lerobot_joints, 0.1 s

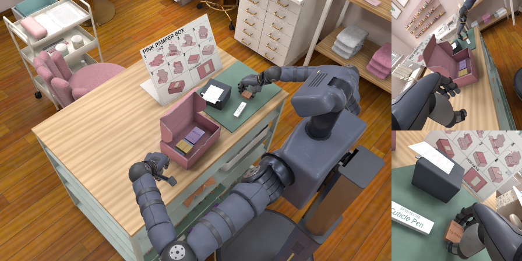R joints 35 65 -57 103 44 -45 36, 528 -331 864, 0 0 -100, 99 15 0, 40, tips 15 18 124, 21 73 125, 4 73 125, -12 68 122, -28 69 109. L joints 33 92 -41 115 121 -53 -54, 412 334 1033, 4 -8 -100, -43 90 -9, 37, tips 15 -21 124, 21 -73 125, 4 -73 125, -12 -73 121, -27 -75 109. Torso joints 754. Base. Camera -128 748 2233, 40 -43 -81, -71 -71 3
{"right_j1.pos": 35.0, "right_j2.pos": 65.0, "right_j3.pos": -56.6, "right_j4.pos": 103.2, "right_j5.pos": 44.2, "right_j6.pos": -45.2, "right_j7.pos": 36.3, "right_grip.pos": 42, "right_thumb_x.pos": 15.4, "right_thumb_y.pos": 18.1, "right_thumb_z.pos": 124.4, "right_index_x.pos": 20.7, "right_index_y.pos": 72.9, "right_index_z.pos": 125.5, "right_middle_x.pos": 4.2, "right_middle_y.pos": 73.4, "right_middle_z.pos": 125.4, "right_ring_x.pos": -12.4, "right_ring_y.pos": 67.6, "right_ring_z.pos": 121.7, "right_little_x.pos": -27.5, "right_little_y.pos": 69.1, "right_little_z.pos": 109.4, "left_j1.pos": 33.5, "left_j2.pos": 91.8, "left_j3.pos": -41.2, "left_j4.pos": 114.6, "left_j5.pos": 121.4, "left_j6.pos": -53.0, "left_j7.pos": -54.0, "left_grip.pos": 38, "left_thumb_x.pos": 15.1, "left_thumb_y.pos": -21.2, "left_thumb_z.pos": 124.4, "left_index_x.pos": 20.7, "left_index_y.pos": -72.8, "left_index_z.pos": 125.4, "left_middle_x.pos": 4.2, "left_middle_y.pos": -72.9, "left_middle_z.pos": 124.8, "left_ring_x.pos": -12.3, "left_ring_y.pos": -72.7, "left_ring_z.pos": 121.1, "left_little_x.pos": -27.5, "left_little_y.pos": -74.9, "left_little_z.pos": 109.3, "t1.pos": 753.7, "forward.pos": 0.0, "left.pos": 0.0, "turn_left.pos": 0.0}

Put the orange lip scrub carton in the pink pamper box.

{"right_j1.pos": 35.8, "right_j2.pos": 65.8, "right_j3.pos": -56.1, "right_j4.pos": 104.4, "right_j5.pos": 45.2, "right_j6.pos": -46.3, "right_j7.pos": 36.1, "right_grip.pos": 26, "right_thumb_x.pos": 16.6, "right_thumb_y.pos": 34.9, "right_thumb_z.pos": 121.2, "right_index_x.pos": 20.3, "right_index_y.pos": 62.3, "right_index_z.pos": 123.4, "right_middle_x.pos": 4.4, "right_middle_y.pos": 66.9, "right_middle_z.pos": 123.5, "right_ring_x.pos": -12.3, "right_ring_y.pos": 66.8, "right_ring_z.pos": 121.6, "right_little_x.pos": -27.5, "right_little_y.pos": 68.9, "right_little_z.pos": 109.4, "left_j1.pos": 33.5, "left_j2.pos": 91.8, "left_j3.pos": -41.3, "left_j4.pos": 114.7, "left_j5.pos": 121.4, "left_j6.pos": -53.0, "left_j7.pos": -54.1, "left_grip.pos": 39, "left_thumb_x.pos": 14.9, "left_thumb_y.pos": -20.8, "left_thumb_z.pos": 124.3, "left_index_x.pos": 20.7, "left_index_y.pos": -72.8, "left_index_z.pos": 125.3, "left_middle_x.pos": 4.2, "left_middle_y.pos": -72.9, "left_middle_z.pos": 124.8, "left_ring_x.pos": -12.3, "left_ring_y.pos": -72.6, "left_ring_z.pos": 121.1, "left_little_x.pos": -27.6, "left_little_y.pos": -75.1, "left_little_z.pos": 109.3, "t1.pos": 753.9, "forward.pos": 0.0, "left.pos": 0.0, "turn_left.pos": 0.0}
